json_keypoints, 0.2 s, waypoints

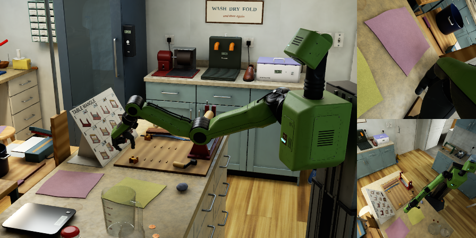R 626 -483 148, -32 -24 -92, 92 -33 -23, 27, tips 15 18 124, 15 76 125, 6 43 74, -10 40 66. Base. Camera 785 1228 889, -21 -92 -34, -97 22 -1
{"arm": {"points": [664.3, -453.7, 258.6, 605.2, -475.2, 153.8, 647.8, -490.7, 143.2], "thumb": [14.6, 18.0, 124.0], "index": [14.8, 75.7, 124.8], "middle": [6.1, 43.3, 74.1], "ring": [-10.0, 39.9, 66.2]}, "base": [0.0, 0.0, 0.000]}

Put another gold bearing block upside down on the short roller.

{"arm": {"points": [655.3, -491.7, 234.5, 601.7, -505.8, 125.6, 642.3, -527.4, 118.3], "thumb": [14.6, 17.8, 124.1], "index": [14.7, 75.9, 124.8], "middle": [6.7, 43.4, 73.7], "ring": [-9.9, 39.9, 66.3]}}
